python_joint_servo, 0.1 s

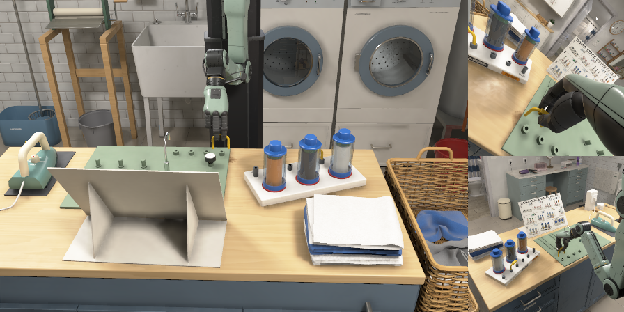R joints 17 -10 133 7 -82 -12, 485 -82 961, 8 -4 -100, 99 -7 8, 8, tips 19 42 149, 31 69 150, 8 69 150, -13 51 68. Torso joints 719. Camera 1926 -94 1725, -86 3 -51, 5 100 -2
arm.servo_j([0.305, -0.167, 2.317, 0.130, -1.432, -0.217])
arm.gripper.move(0.008)
arm.move_thumb(0.019, 0.042, 0.149)
arm.move_index(0.031, 0.069, 0.150)
arm.move_middle(0.008, 0.069, 0.150)
arm.move_ring(-0.013, 0.051, 0.068)
torso.move(0.719)

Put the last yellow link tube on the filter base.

arm.servo_j([0.182, -0.118, 2.286, 0.096, -1.436, -0.167])
arm.gripper.move(0.000)
arm.move_thumb(0.021, 0.059, 0.144)
arm.move_index(0.029, 0.062, 0.148)
arm.move_middle(0.008, 0.061, 0.147)
